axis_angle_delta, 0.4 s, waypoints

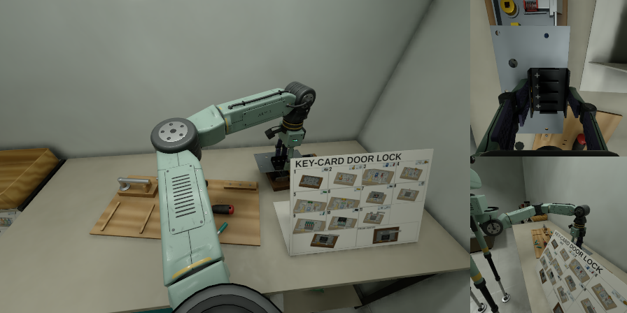R 721 -242 890, -1 0 -100, -100 -5 1, 56. Base. Camera 240 -9 1354, 74 -8 -66, -10 -99 0

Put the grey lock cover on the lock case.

position: 2.1 -8.9 -1.7; rotation: -0.16 -0.29 0.94 1.9; gripper: 4.6
base: 0.0 0.0 0.0
